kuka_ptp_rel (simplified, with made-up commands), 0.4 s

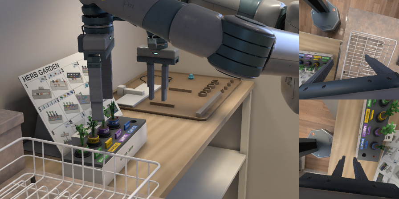R joints 106 27 -102 114 -79 80 11, 526 -76 186, 1 0 -100, 96 -29 1, 32. L joints 113 53 -95 87 103 -104 35, 624 400 331, 0 0 -100, 0 100 0, 128. Torso joints 719. Base. Camera 440 1409 697, 7 -94 -33, -100 -7 -2

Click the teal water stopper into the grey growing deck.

R: PTP_REL {A1 1.63, A2 16.92, A3 -3.31, A4 12.20, A5 -3.12, A6 0.26, A7 -4.09}
L: PTP_REL {A1 -0.11, A2 0.06, A3 -0.03, A4 0.03, A5 -0.06, A6 0.12, A7 -0.05}
SET_torso({t1 1.1})
